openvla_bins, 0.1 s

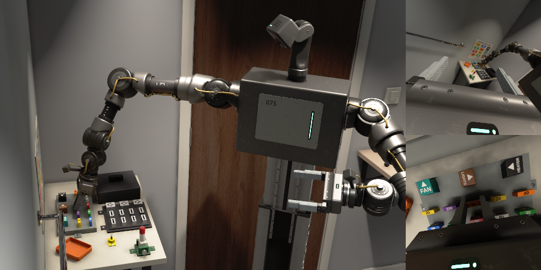R -490 272 1963, -37 88 29, -28 -40 87, 30. L 245 142 1334, -96 -9 26, 26 -58 78, 110. Base. Camera 1108, 5 -91 -40

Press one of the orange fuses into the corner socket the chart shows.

131 118 124 128 128 128 1 128 128 128 128 128 128 255 128 128 128
